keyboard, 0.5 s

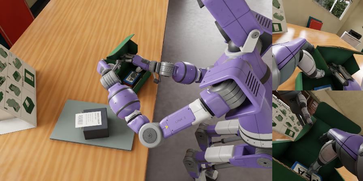R -34 890 997, -70 67 26, -62 -75 24, 96, tips 15 -8 124, 21 106 124, 4 106 126, -13 107 121. L -101 817 945, 41 50 76, 88 1 -48, 48, tips 15 -14 124, 21 -77 125, 4 -77 125, -13 -78 122. Base. Camera 1737, 1 73 68, 100 -2 0

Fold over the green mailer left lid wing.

R> middle 0 0 -1 ring 1 1 0 L> a2 w3 x21 thumb 0 -8 -1 index 0 7 -1 middle 0 5 -1 ring 0 3 0
